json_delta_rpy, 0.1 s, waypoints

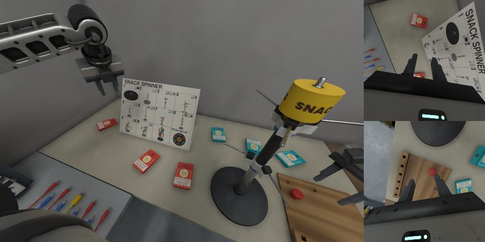R 383 -308 152, -9 15 -99, 85 53 0, 50. L 423 427 303, 21 37 -91, 87 -50 0, 36. Base. Head 20 40. Camera 120 29 505, 72 26 -64, 34 -94 0

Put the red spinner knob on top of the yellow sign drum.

{"right": {"position": {"x": 8.3, "y": 1.5, "z": -30.3}, "rotation": {"roll": -2.0, "pitch": -1.7, "yaw": 1.6}}, "left": {"position": {"x": -0.3, "y": 0.8, "z": 0.0}, "rotation": {"roll": -0.2, "pitch": 0.3, "yaw": 0.0}}, "base": {"forward": -0.6, "left": 0.0, "turn_left": 0.0}, "head": {"pan": -0.7, "tilt": -0.1}}
